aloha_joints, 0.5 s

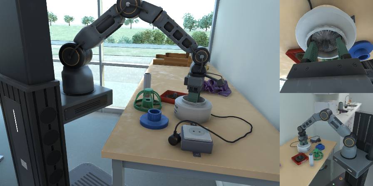R joints 61 43 85 0 52 -162, 311 -463 83, 0 0 -100, -98 -19 0, 54. Torso joints 478. Base. Camera -480 -734 382, 77 55 -33, 59 -81 4
[1.072, 0.744, 1.483, -0.006, 0.915, -2.829, 0.57, 0.478, 0.000, 0.000, 0.000]

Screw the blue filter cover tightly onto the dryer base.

[1.154, 0.519, 1.764, -0.007, 0.857, -2.822, 0.79, 0.478, 0.000, 0.000, 0.000]
